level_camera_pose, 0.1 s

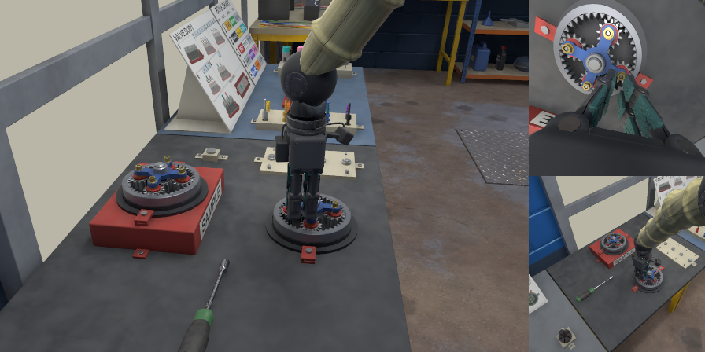R 66 437 704, -1 100 0, 5 0 -100, 15. Base. Camera 509, 0 47 88, 100 0 0
R517609426499600500505500400015 B500500500

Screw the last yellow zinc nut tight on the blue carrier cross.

R517609424499600500555500416015
